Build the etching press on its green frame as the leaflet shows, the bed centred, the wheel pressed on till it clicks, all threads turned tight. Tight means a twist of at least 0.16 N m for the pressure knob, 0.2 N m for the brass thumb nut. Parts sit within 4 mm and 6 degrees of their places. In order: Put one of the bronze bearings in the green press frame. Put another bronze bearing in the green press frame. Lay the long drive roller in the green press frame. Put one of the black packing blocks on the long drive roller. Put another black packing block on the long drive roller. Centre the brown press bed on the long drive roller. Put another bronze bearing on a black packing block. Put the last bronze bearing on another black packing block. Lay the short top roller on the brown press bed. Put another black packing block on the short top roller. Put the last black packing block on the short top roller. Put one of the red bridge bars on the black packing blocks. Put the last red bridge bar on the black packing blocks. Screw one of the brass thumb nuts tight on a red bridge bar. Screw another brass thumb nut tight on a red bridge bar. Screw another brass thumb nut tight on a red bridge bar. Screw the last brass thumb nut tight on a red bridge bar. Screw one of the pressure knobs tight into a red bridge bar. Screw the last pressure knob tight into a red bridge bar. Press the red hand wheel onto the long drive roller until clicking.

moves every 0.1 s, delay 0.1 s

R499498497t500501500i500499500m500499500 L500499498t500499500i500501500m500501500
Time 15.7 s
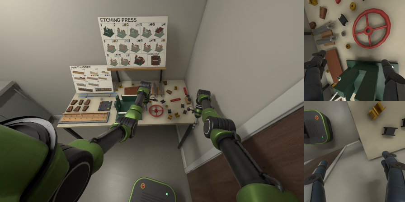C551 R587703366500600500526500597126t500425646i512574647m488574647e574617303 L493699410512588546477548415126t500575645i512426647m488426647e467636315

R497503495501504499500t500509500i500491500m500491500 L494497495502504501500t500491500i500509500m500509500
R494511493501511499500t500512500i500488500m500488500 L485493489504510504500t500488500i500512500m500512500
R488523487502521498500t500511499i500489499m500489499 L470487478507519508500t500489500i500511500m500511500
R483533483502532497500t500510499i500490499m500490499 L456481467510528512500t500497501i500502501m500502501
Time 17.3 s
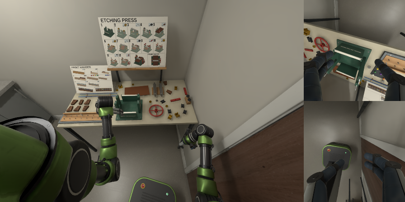C550 R565713312508599494600492500045t500469645i512531646m488531646e560661235 L429680361524593529404527493099t500559645i512443647m488443647e448660270

R482483433499526498500t500498501i500500501m500500501 L431486446494530506500
R485488448499521498500i500505502m500505502 L431487446494530505500
R490492466500514498500 L432487448495529505500
L435488450495529504500
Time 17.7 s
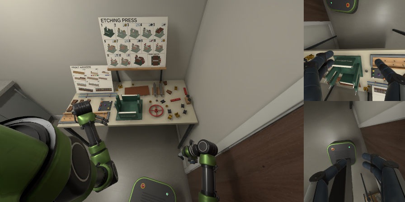C550 R559708292508599490596490472039t500471645i512528647m488528647e554660210 L407676344526596514406522525099t500559645i512443647m488443647e446660266

L444489457496525503500
L456491466497520502500
L472494478498513501500
R501500499 L485497488
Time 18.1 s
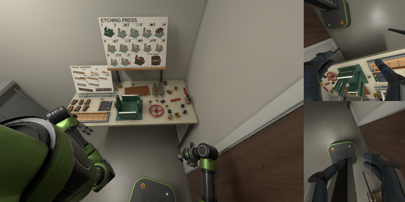C550 R559708289509599490594489468044t500469646i512529647m488529647e553659205 L389672330526597503415521548099t500559645i512443647m488443647e441660266

L495498494
hold
hold
hold
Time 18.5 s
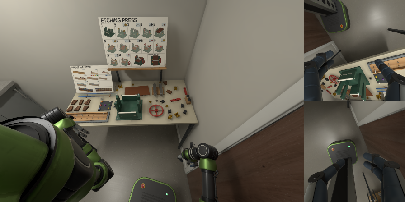C550 R559708289509599490594489468044t500469646i512529647m488529647e553659205 L387672328525597501417521551099t500559645i512443647m488443647e439660267

hold
hold
hold
R501500498 L501499498
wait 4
B504500502
B511500504
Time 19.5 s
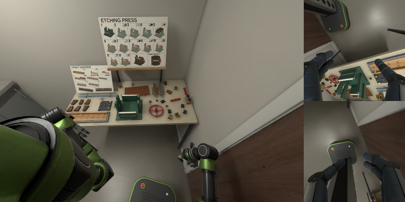C550 R559708289509599490594489468044t500469646i512529647m488529647e553659205 L387672328525597501417521551099t500559645i512443647m488443647e439660267

B520501507
B527501510
R501501503 B534502513
B540502515
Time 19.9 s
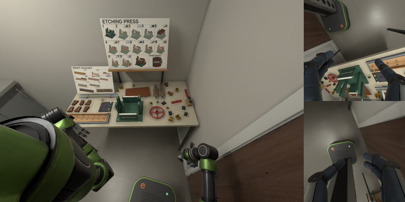C550 R559707290509599491594489468044t500469646i512530647m488529647e553659206 L387672329525597502417521551099t500559645i512443647m488443647e440660268

B546502517
B552502519
B556503521
B560503522
